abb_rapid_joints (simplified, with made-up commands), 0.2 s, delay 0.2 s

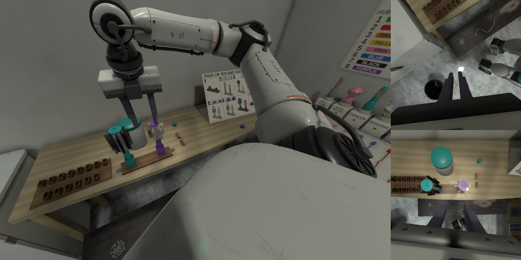R joints 119 54 -97 110 -80 100 93, 443 -275 265, 16 -12 -98, -62 -79 0, 49. L joints 121 56 -101 103 -69 95 -7, 443 267 267, 6 -8 -100, -81 -59 0, 15. Torso joints 266. Base. Head -57 40. Camera 117 -71 524, 42 -64 -65, -84 -55 0
T_ROB_R: MoveAbsJ [118.9,54.0,-97.4,110.2,-80.2,99.8,93.0], v10, fine, tool0;
T_ROB_R: g_MoveTo 49.1;
T_ROB_L: MoveAbsJ [120.9,56.5,-101.1,103.1,-69.5,95.0,-7.1], v10, fine, tool0;
T_ROB_L: g_MoveTo 15.5;
Set_torso [265.5];
Set_base [0.0,0.0,0.0];
Set_head [-56.6,40.2];

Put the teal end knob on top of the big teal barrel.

T_ROB_R: MoveAbsJ [118.8,53.6,-97.4,110.0,-80.2,99.8,93.1], v10, fine, tool0;
T_ROB_L: MoveAbsJ [121.0,56.8,-101.1,103.4,-69.5,95.0,-7.1], v10, fine, tool0;
Set_base [0.0,0.0,-3.4];
